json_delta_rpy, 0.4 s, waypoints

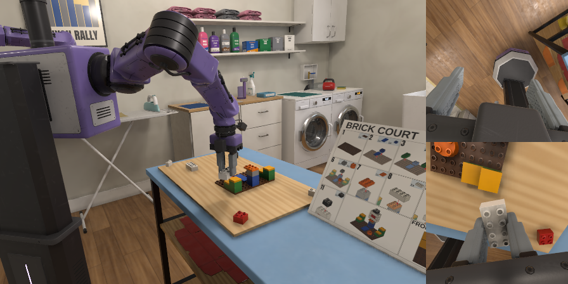R 170 -501 113, 0 0 -100, -31 -95 0, 31. L 478 294 387, 0 0 -100, 0 -100 0, 94. Camera -642 -679 444, 93 25 -27, 24 -97 -6

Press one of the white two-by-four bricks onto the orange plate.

{"right": {"position": {"x": 98.6, "y": -62.6, "z": 7.9}, "rotation": {"roll": 0.0, "pitch": -0.1, "yaw": -23.6}, "grip": 0.00}, "left": {"position": {"x": 0.8, "y": -1.3, "z": 0.0}, "rotation": {"roll": 0.1, "pitch": 0.1, "yaw": 0.0}}}
